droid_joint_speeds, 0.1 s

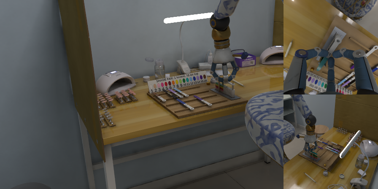R joints -17 29 -6 114 -6 38 -79, 470 59 70, 0 -11 -99, -10 99 -11, 12, tips 0 -16 134, 11 7 132, -10 7 132. Torso joints 473. Base. Camera -647 690 477, 92 -22 -33, -26 -96 -8

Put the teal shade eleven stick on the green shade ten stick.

[0.00, 0.01, 0.00, 0.00, 0.00, -0.01, 0.00, 0.94, 0.000, 0.000, 0.000, 0.000, 0.000, 0.000, 0.000, 0.000, 0.000, 0.000, 0.000, 0.000, 0.00]
